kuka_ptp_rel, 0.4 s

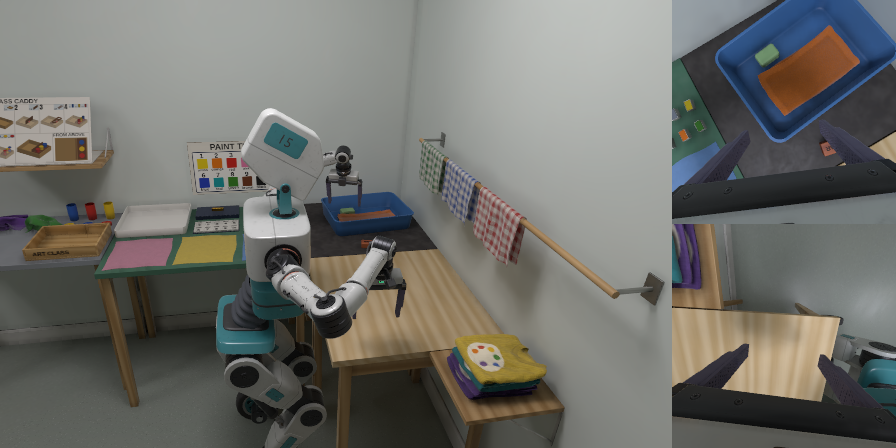R joints 126 74 -107 128 -68 91 -31, 330 -271 132, 1 14 -99, -100 9 0, 128. L joints 118 83 -94 106 83 -112 85, 388 515 178, 11 25 -96, 92 -39 0, 128. Torso joints 242. Base. Camera -34 -1416 1024, 18 88 -44, 98 -18 2

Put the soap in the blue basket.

R: PTP_REL {A1 -0.09, A2 0.05, A3 -0.07, A4 0.07, A5 -0.12, A6 -0.10, A7 -0.01}
L: PTP_REL {A1 5.47, A2 -0.18, A3 -4.46, A4 8.57, A5 7.58, A6 0.62, A7 2.23}
SET_torso({t1 0.8})
